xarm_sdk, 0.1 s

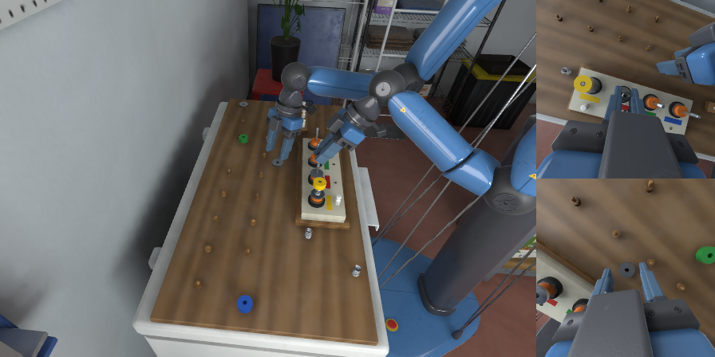R 571 -54 69, 16 18 -97, 75 -66 0, 48. L 453 43 143, 52 6 -85, 12 -99 0, 16. Base. Camera 541 684 654, 5 -72 -69, -100 -10 2
right.set_servo_cartesian([570.7, -54.1, 69.5, 179.9, -13.9, 48.6])
right.set_gripper_position(437)
left.set_servo_cartesian([452.9, 42.8, 143.2, 179.9, -31.4, 7.0])
left.set_gripper_position(147)
base.move(0.0, 0.0, 0.0)

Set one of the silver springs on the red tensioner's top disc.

right.set_servo_cartesian([570.8, -54.0, 69.5, 179.9, -13.9, 48.6])
left.set_servo_cartesian([452.1, 42.6, 137.9, 179.9, -31.4, 7.0])
left.set_gripper_position(107)
